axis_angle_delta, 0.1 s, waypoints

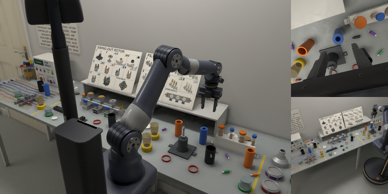R 586 -160 227, 0 0 -100, 0 -100 0, 54. Base. Camera -580 -525 853, 75 50 -43, 55 -84 -1

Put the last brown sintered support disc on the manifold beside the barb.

position: 0.0 -0.1 0.0; rotation: 0.27 0.96 0.04 0.5
base: 1.3 -6.1 0.0
